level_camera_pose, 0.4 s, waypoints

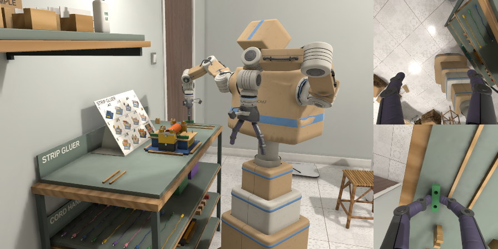R 13 509 2164, 1 100 -1, -1 -1 -100, 11, tips 0 -14 145, 0 13 146. L 212 359 1122, 0 100 0, -60 0 80, 126, tips 0 75 146, 0 -74 147. Base. Camera 1354, 0 24 97, 100 1 0
R503627791501600499499499400011t500500500i500500500 L553590530500600500440500580126t500500500i500500500 B500500500

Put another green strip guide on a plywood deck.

R492611757500600500489500401000t500511496i500483493
